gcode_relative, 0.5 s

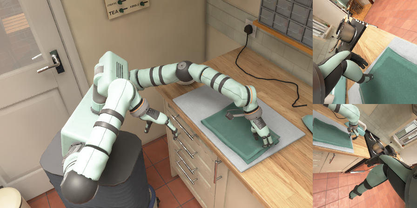R 409 -131 241, 0 0 -100, 100 0 0, 81, tips 13 -10 103, 18 89 104, 3 90 105. L 742 50 64, 9 16 -98, -74 67 4, 27, tips 13 -23 105, 18 -62 106, 3 -62 105. Camera 639 -730 960, -27 69 -68, 96 27 -10

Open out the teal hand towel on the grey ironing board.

T2 G91 G1 X0.0 Y-0.3 Z0.4 A0.0 B0.0 C0.0 S22.8
T2 M100 (thumb) 0.4 -3.5 -0.3
T2 M100 (middle) 0.0 -1.0 0.0
